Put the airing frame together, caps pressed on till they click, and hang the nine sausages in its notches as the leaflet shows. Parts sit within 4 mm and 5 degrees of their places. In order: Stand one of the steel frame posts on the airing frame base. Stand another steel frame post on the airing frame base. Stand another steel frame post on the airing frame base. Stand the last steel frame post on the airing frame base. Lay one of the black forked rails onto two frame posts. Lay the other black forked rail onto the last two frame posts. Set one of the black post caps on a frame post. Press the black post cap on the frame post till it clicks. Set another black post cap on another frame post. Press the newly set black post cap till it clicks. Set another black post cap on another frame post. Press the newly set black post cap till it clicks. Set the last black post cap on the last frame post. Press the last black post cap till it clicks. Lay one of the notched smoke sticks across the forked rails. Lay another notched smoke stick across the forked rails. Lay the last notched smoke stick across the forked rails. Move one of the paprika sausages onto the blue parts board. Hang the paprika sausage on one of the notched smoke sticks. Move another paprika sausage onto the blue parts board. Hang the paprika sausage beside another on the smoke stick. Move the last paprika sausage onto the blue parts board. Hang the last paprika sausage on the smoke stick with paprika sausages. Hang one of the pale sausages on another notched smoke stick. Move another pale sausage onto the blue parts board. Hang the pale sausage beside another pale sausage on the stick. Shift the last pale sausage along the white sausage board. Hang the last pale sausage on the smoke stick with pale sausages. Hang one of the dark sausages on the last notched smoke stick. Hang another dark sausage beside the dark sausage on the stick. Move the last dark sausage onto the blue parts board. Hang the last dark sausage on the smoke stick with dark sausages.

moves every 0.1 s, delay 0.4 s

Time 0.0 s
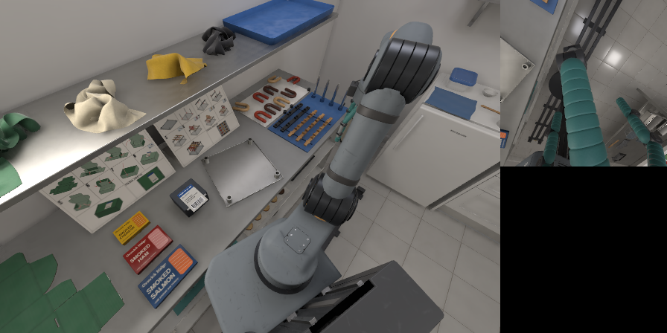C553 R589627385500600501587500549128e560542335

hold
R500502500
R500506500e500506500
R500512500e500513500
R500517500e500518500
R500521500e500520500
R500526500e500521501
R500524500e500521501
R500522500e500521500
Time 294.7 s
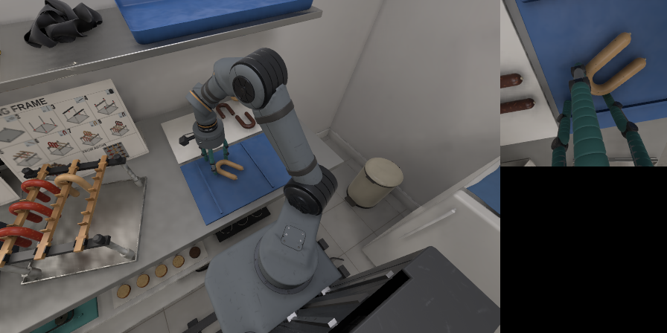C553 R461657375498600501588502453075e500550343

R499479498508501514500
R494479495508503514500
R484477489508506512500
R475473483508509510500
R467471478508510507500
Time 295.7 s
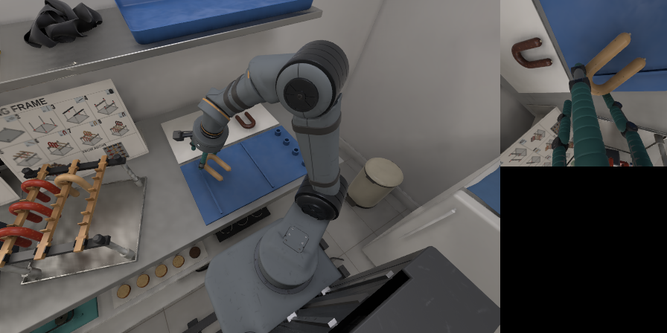C553 R449635366467589530573545449075e519539321

R460468478509508507500
R460468478509508507500
R461468477509509507500
R461468477510509506500
R460468477510509506500
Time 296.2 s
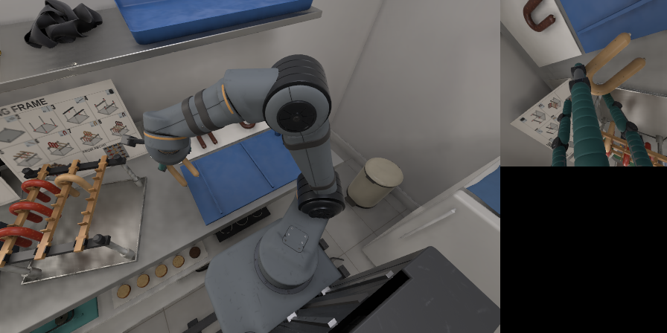C553 R427617353464578551557562446075e508542314

R460469477510509506500
R460471477510509506500
R459473476510509507500
R457479475511509507500
R456485474512510507500
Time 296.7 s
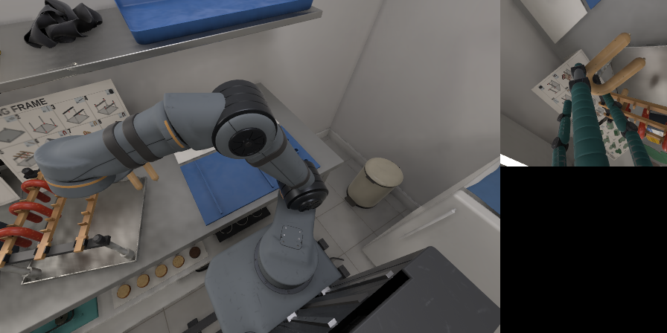C553 R406599340466564569539576448075e484549305

R454491473512510507500
R454496472512510507500
R459502475510509506500
R467508480508507505500
R479519489505504503500
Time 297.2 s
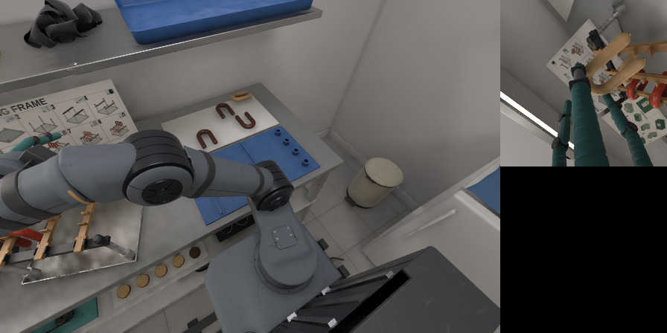C553 R385588327472548583521587456075e458558293

R490530496503501501500
R497538500
R499540500
R500533499
R500522500
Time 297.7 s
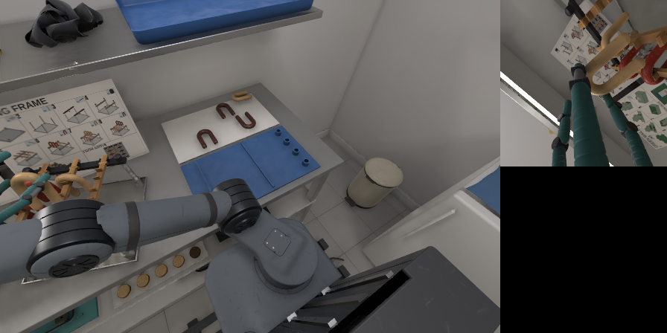C553 R365593315482532593505595468075e430575274

R501511500
hold
R500500500499500500500
hold
hold
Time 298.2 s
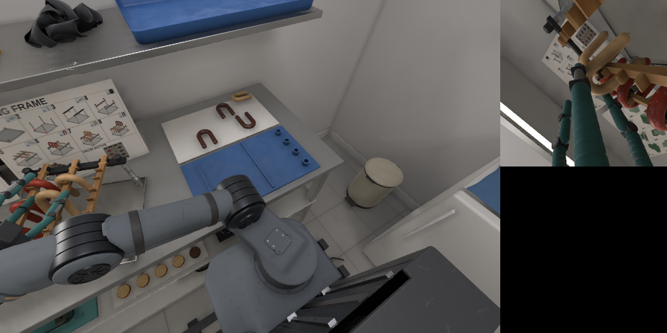C553 R365610314482531593505595469075e430583274

R500501500
R501503500
R501505500500499499500
R501508500
R501509501
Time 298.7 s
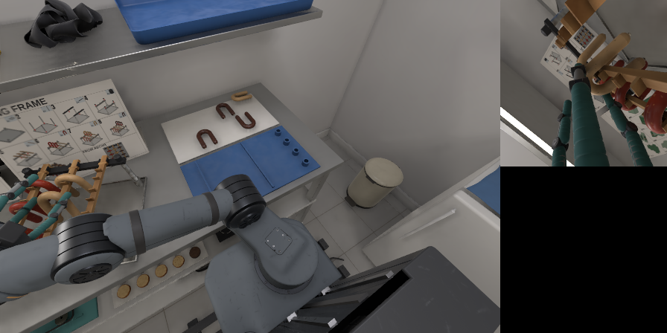C553 R365610314482532593505595468075e430583274

R500508501
R500506502
R500504501
hold
hold
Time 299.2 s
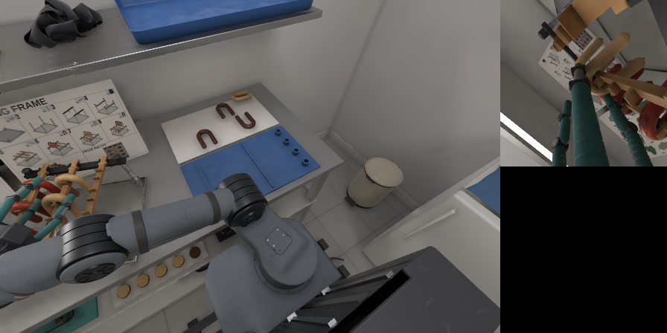C553 R365613315481532593507595468075e430585275

hold
R499500500499500500510
R499500500499500500508
hold
hold
R501496497
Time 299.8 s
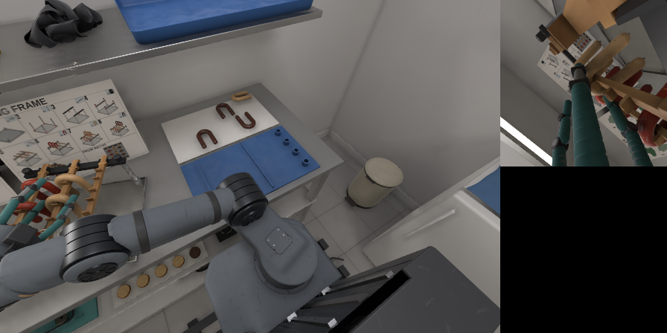C553 R365615315481533593506595468074e430586275

R504492493
R511486491
R520481492501500500500
R532478497
R542479502
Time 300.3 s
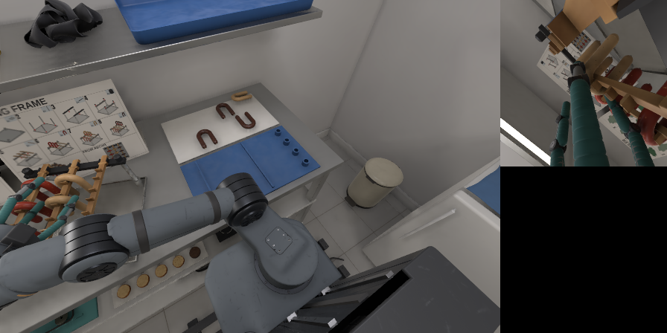C553 R365614314481533592506594467083e431585274

R546479505
R545481505
R534486504
R522492503
R510497502
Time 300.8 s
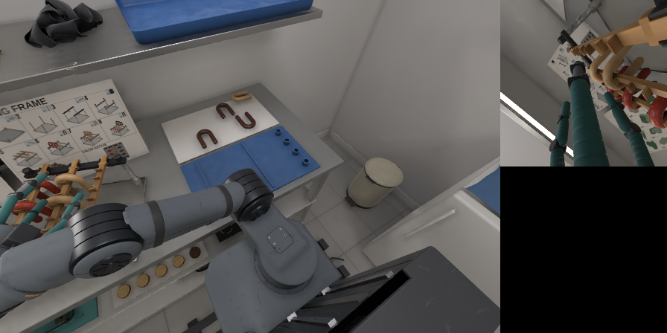C553 R381603312480532592507595468083e446572278

R503499501
hold
hold
R501503506497499499460
R503506513495497498460
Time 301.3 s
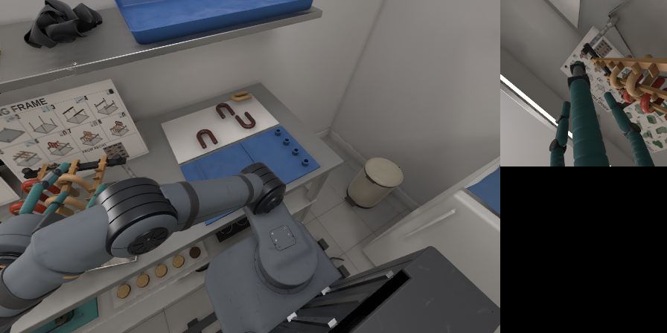C553 R394598313480533592507595468083e455566280

R506510523492495496460
R507514530488493495462
R508516536485492494500
R510517538484491494500
R510518539484490493500
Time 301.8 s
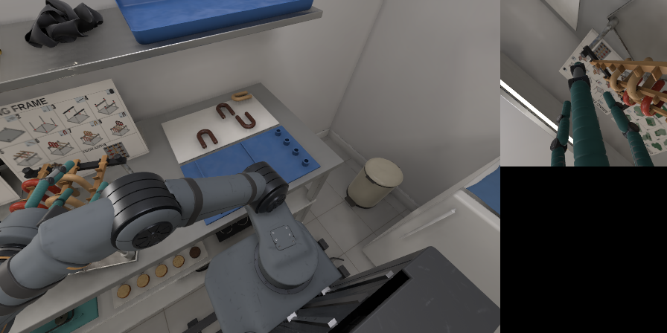C553 R395600317479538590510593464072e460564286

R510519540484489493500
R510520543484489493500
R511521544485489493500
R510523546487489493500
R509524547489489494500
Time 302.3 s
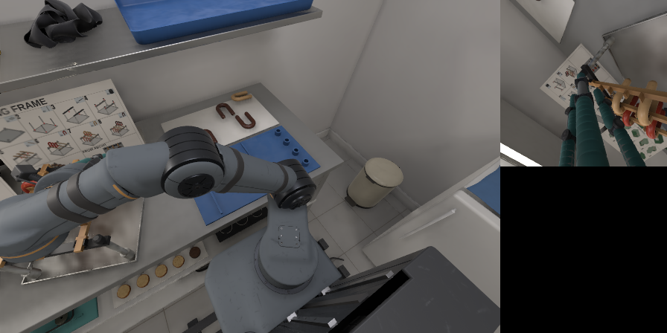C553 R400609338472562573528578444038e478556304

R508525548491489495500
R508526548493489496500
R508527548495489496500
R508527548496490497500e501512531
R507526548497490499500e502516531
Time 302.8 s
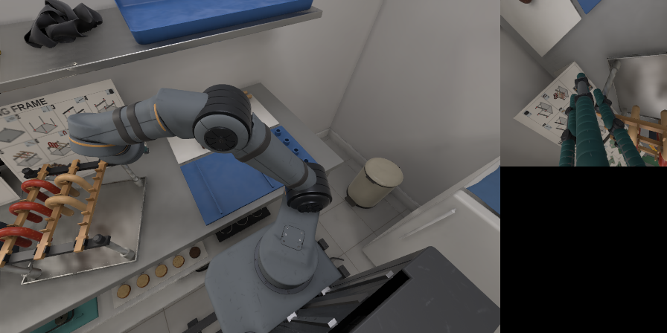C553 R405622363469581550550559436038e486553322

R508525550498490500500
R507521551499490501500
R505518552501490502500
R503513554502490503500
R502508555502490504500
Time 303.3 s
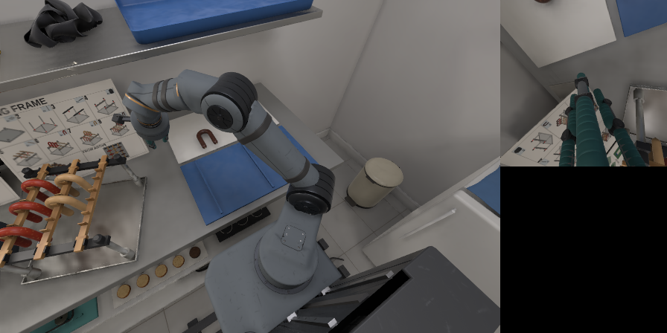C553 R409635386467586538564550442038e487558336

R501505557502490505500
R501504556502491506500
R500503552502492506500
R499502546502492506500
R499502535501494505500
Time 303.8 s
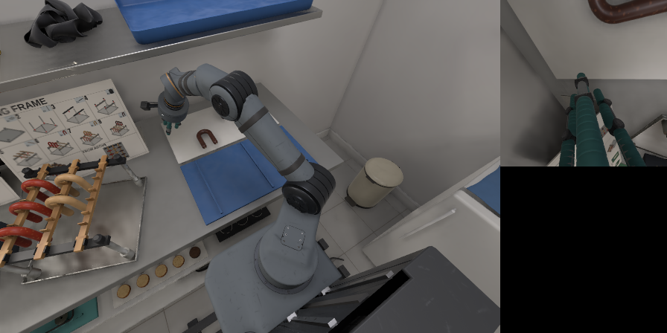C553 R412644415457585531572553454038e487567355

R500502523501496503500
R499500511502498502500
hold
hold
hold
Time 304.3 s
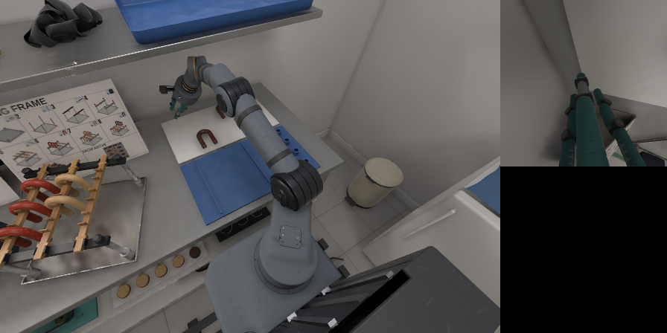C553 R413645441446580525572560466038e486582374

hold
B500494500
B500484500
B500471500
B500460500
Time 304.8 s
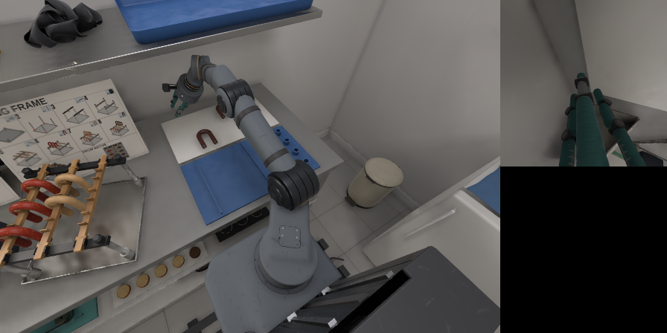C553 R412645444444579526572562468038e486584376

B500451500
B499444499
B499440499
B500437500
B500437500
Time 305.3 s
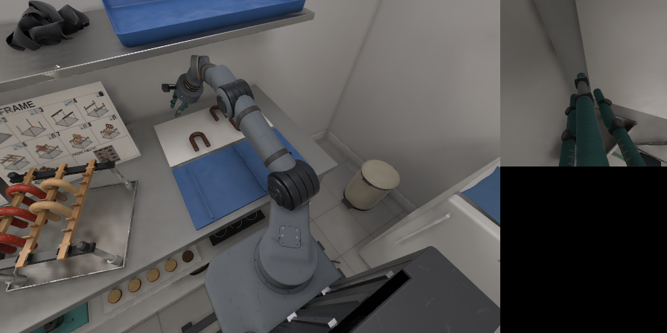C553 R412645444444579526572562468038e486584376

B500439500
B499443500
B499450500
B500458499
B500468499
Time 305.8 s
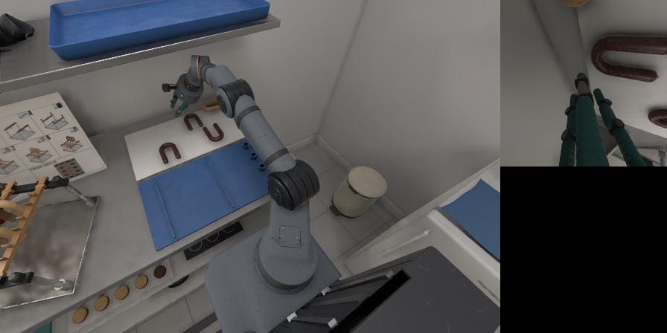C553 R412645444444579526572562468038e489584377

B500479500
R499500499 B500491500
hold
hold
hold
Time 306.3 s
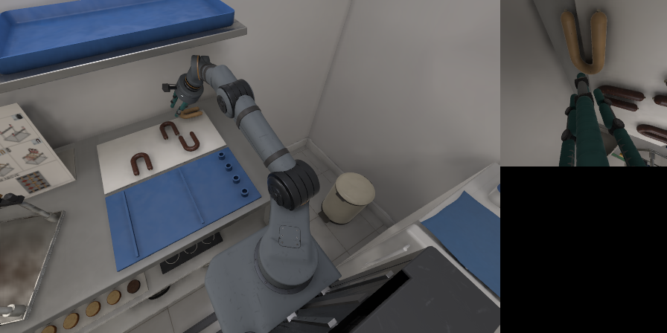C553 R412645444444579525572562468038e486584376

hold
hold
hold
hold
R500504500
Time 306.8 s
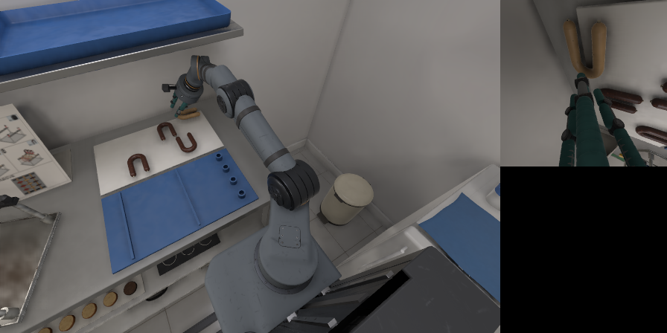C553 R412645444444579526572562468038e486584376

R499509501
R498516501500499500500
R498519502
R499516502
R499511501
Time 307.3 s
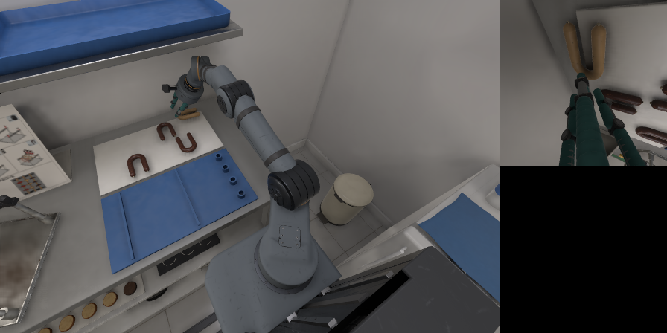C553 R412647444444579526572562468038e486585376

R499505500499500500500
R499501500
hold
hold
R501500500
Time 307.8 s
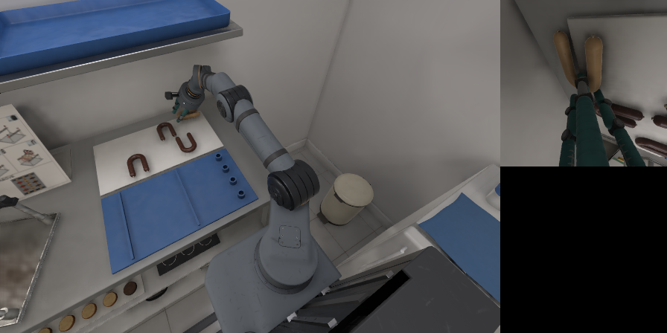C553 R411654445444579525572562468038e485590378

hold
R500500500500500500483
hold
hold
hold
hold
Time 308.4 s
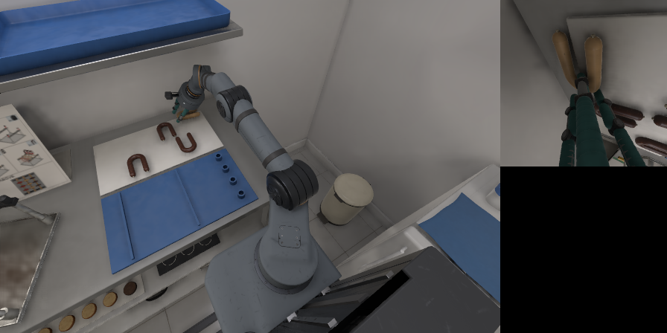C553 R411655445444579524572561468038e485590378

hold
R501494498
R502484496
R496477488501503500504
R484479476500508500500
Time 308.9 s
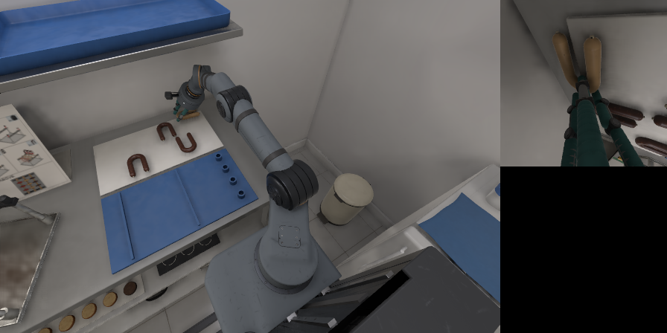C553 R411655445444579524572561468027e485590378

R473485467500512499500
R468489461500514499500e480475466
R467492457500515499500e477479464
R468493456500516499500e473483465
R467495455500516499500e470489466
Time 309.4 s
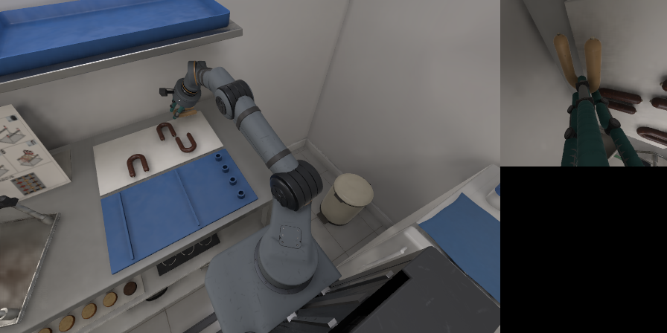C553 R407646438445579529569562462026e483579369

R467497455500516499500
R468498456501516500500
R468498457501517500500
R468499456500517500500
R467500456501517499500
